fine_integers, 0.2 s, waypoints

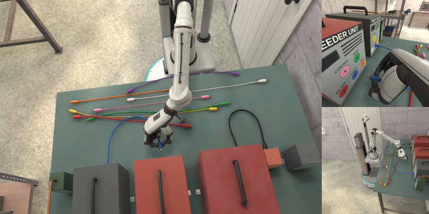R 665 -224 873, 53 1 -85, 2 -100 0, 3, tips 24 47 155, 26 78 156, 9 65 89, -14 61 79, -31 59 72. Base. Camera 963 -173 2021, -40 -1 -92, 13 99 -7
66468,-22353,87326,-30125,-338,-8604,288,2437,4685,15465,2617,7752,15617,920,6452,8882,-1402,6117,7917,-3114,5927,7206,0,0,0

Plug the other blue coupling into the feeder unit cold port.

68198,-22956,84242,-30311,841,-8781,0,2593,5932,14943,2822,6680,15004,921,6455,8874,-1422,6158,7884,-3057,5923,7209,4,3,1
